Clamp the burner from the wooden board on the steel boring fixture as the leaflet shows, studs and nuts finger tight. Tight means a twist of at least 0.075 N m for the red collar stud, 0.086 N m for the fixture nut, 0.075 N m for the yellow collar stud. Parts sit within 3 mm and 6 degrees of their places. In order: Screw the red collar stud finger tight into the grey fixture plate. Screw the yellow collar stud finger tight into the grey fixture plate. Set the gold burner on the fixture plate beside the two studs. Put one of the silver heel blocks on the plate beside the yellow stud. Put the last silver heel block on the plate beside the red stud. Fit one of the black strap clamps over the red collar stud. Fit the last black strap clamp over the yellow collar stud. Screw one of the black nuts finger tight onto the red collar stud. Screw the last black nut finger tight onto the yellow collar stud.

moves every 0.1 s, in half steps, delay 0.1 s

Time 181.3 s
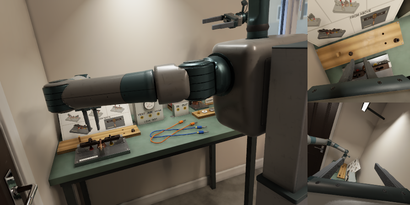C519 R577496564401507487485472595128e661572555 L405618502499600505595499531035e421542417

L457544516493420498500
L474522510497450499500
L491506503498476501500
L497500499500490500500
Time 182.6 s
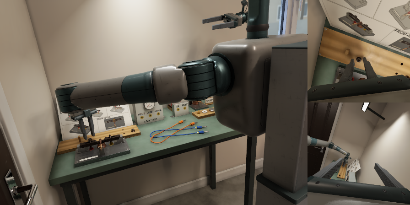C519 R576496564401507486485472595128e661572555 L397628505500600500569500572035e423547425

L503514497
hold
hold
L502498499
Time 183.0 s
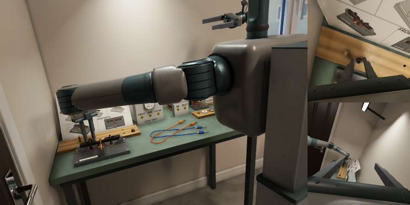C519 R576496564401507486485472595128e661572555 L397631505500600500569500572035e423548425

L500498500501500502465
hold
hold
hold
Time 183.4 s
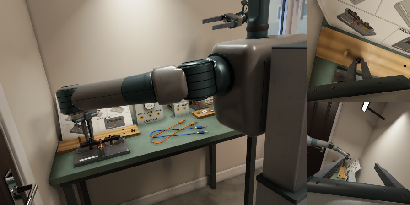C519 R577496564401507486485472595128e661572555 L397631505500600500569500572016e423548425

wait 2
L501494497
L501492497
L502484499
L504478499
L504472499
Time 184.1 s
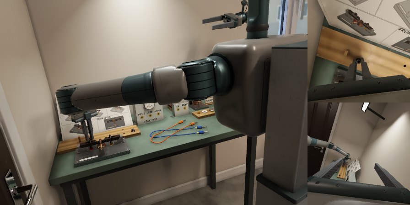C519 R576496564401507486485472595128e661572555 L397630505500600500569500572016e423547424

L503468497
L501468497
L501472497
L502480499
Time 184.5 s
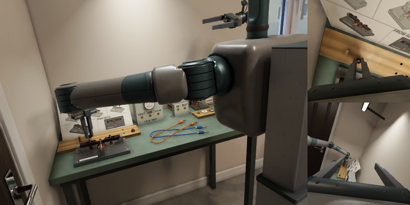C519 R576496564401507486485472595128e661572555 L397625505500600500569500572016e423545424

hold
hold
hold
hold
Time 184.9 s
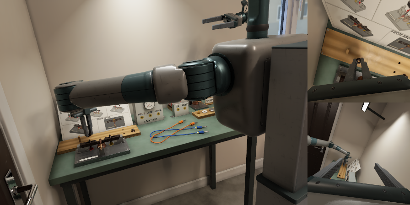C519 R576496564401507486485472595128e661572555 L397623505500600500569500572016e423545424

L502492495500492500500e500492506
L505482490500480500500
L509464478500454500500
L515450465500424500500
L519450453499398498500
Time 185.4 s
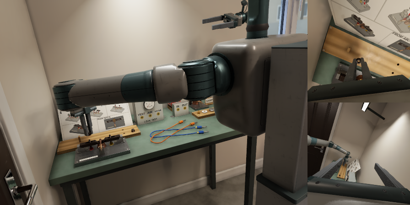C519 R576496564401507486485472595128e661572555 L398620503499600500557500582016e422542420

L520460446499380498500
L523476440499370498500
L523488440500364500500
L525496440500362500500e497496441
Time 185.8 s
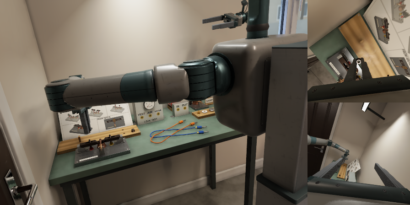C519 R577496564401507486485472595128e661572554 L401614494500600500493500600016e420541410

L525498440500364500500e499494441
L523498442499372498500e500496449
L521500447499384498500e500496455
L516500462499412498500
